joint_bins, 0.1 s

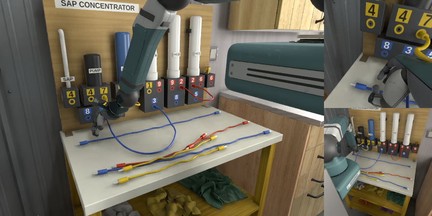R joints -25 81 75 -22 45, 663 323 38, 8 51 -86, 99 -16 0, 8, tips 17 31 106, 18 64 107, 7 43 74. Torso joints 877. Camera -136 478 404, 82 -48 -32, -51 -86 1

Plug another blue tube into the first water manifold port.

127 130 125 129 128 20 128 128 128 128 128 128 128 128 128 128
